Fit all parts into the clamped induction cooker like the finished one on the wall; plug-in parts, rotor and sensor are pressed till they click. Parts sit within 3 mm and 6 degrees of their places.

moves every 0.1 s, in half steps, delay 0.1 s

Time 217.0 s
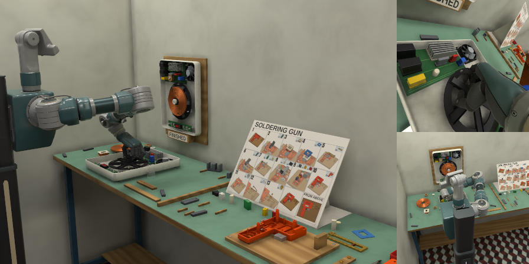C513 R423643740499600503595502469013t518527606i518567608m507544574r490540566l479539559e440563683

R501448494
R513434471500496500500
R526440442498492499500
R539460417498490499500
R545482404498490499500
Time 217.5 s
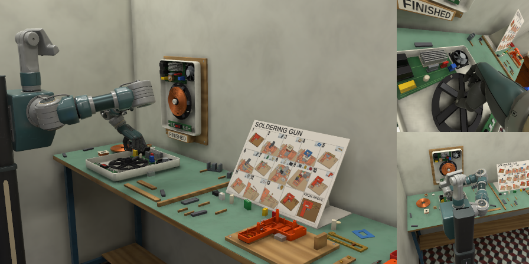C513 R427630732500600503596501473013t518527606i518567608m507544574r490540566l479539559e444555668

R548494399500488500500
R548496399500488500500
R546496398498488499500
R546496398498488499500e479506357
R548496399499488497500
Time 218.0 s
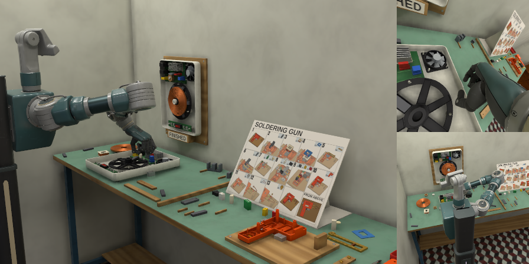C513 R440629705499600502599501483013t518527606i518567608m507544574r490540566l479539559e444555632

R548496399499490497500
R548498399498490499500
R548498399498488499500
R547498396498488499500
R543498394499486497500
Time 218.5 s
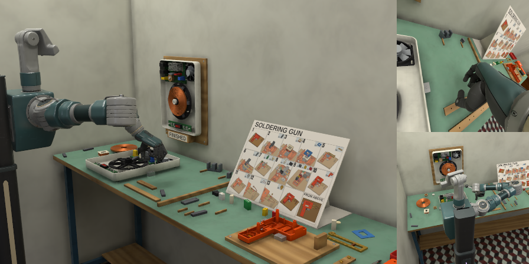C513 R453628679499600501600501494013t518527606i518567608m507544574r490540566l479539559e427566594

R538498392499484497500
R529502390498482499500
R519508390496478498500
R508520394497474497500
R501544419499480497500
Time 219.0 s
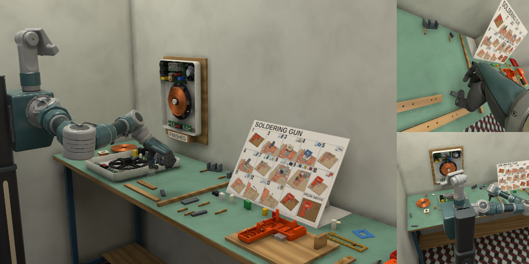C513 R462629650500600500599500511013t518527606i518567608m507544574r490540566l479539559e396583572

R499564449498486499500e439516479
R500562480e474510490
R500546496
R499522502
hold
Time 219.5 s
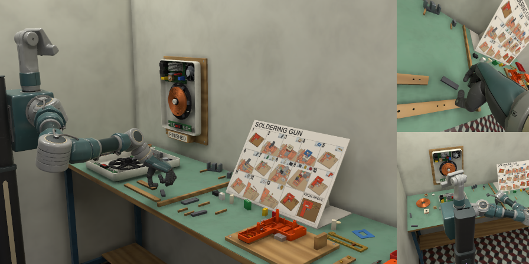C513 R462643641500600500598500519013t518527606i518567608m507544574r490540566l479539559e389585569

hold
hold
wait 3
R498500504
hold
R499498502
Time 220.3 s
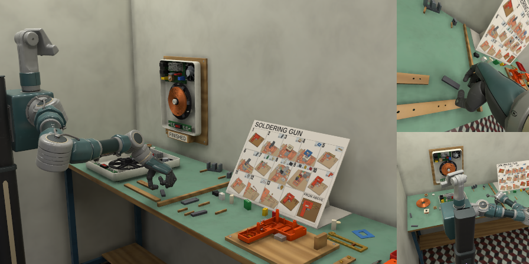C513 R462643641500600500598500519013t518527606i518567608m507544574r490540566l479539559e389585570

hold
hold
R500512515
R500522529e533484508
R501532533e543476513
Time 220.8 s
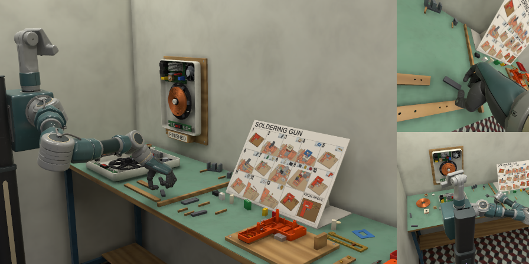C513 R462645644500600500598500519013t518527606i518567608m507544574r490540566l479539559e393583571

R499536526e542472514
R498530514e527476508
R498520505e515484505
R497508501
R497506501
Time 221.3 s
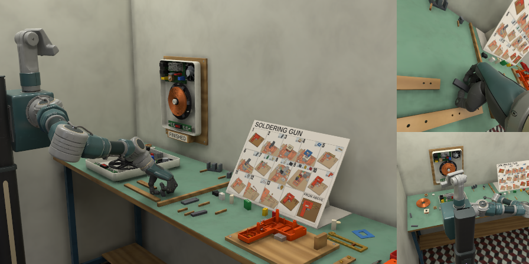C513 R463651647500600500598500519013t518527606i518567607m507544574r490540566l479539559e399578573

hold
Ri500501501
Rt500502501i500498501
R497504501t500505501i500496501
Rt500505500
Ri500495500e501492498
Ri500495500
Rt500502500i501495500
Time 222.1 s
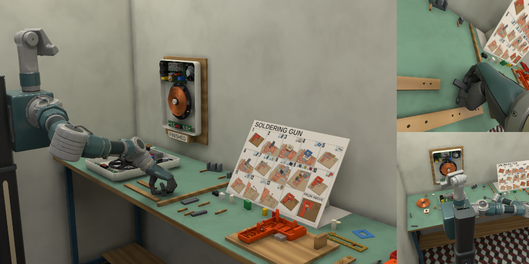C513 R463651647500600500598500519007t517531606i518563608m507544574r490540566l479539559e400577573

Rt500502500i500495500
Rt500503500i500495500
Rt500499500i500499500
Rt501502499i501497499m500500499r500500499l500501499
Rt501504497i501495497m500500497r500500497l500500498
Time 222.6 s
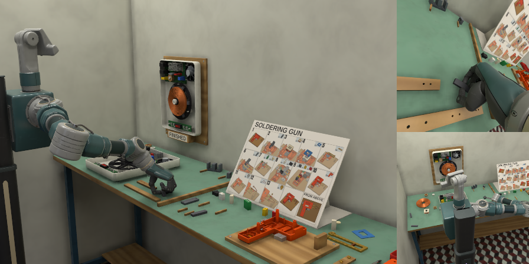C513 R463651647501600500598499519004t517532606i518560608m507544574r490540566l479539559e400577573

Rt501506497i501494497l501500497
Rt500506498i501493498m500500497r500500497l501500497
Rm500500497r500500497
Rm500500497r500500497l500500498
Rt500506497i501493497m500500497r500500497l500500498
